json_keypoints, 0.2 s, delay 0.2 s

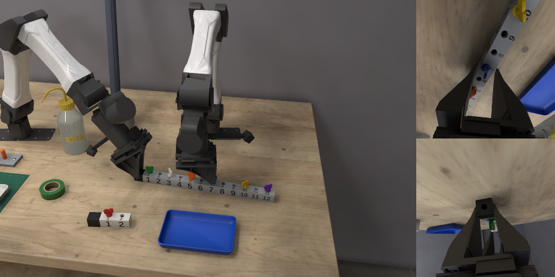R 278 94 20, 15 59 -79, -97 24 0, 25. L 325 299 44, 1 0 -100, 100 0 1, 32. Camera 1117 256 710, -82 3 -57, 3 100 1
{"right": {"points": [259.9, 23.0, 114.4, 299.8, 88.9, 19.7, 256.5, 99.9, 19.6]}, "left": {"points": [324.5, 299.5, 163.5, 351.5, 298.9, 43.7, 299.0, 299.1, 43.4]}}

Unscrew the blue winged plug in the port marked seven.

{"right": {"points": [259.8, 23.2, 114.4, 294.7, 90.4, 19.7, 261.4, 98.8, 19.6]}, "left": {"points": [324.7, 298.9, 163.5, 334.8, 302.0, 43.6, 315.8, 296.0, 43.5]}}
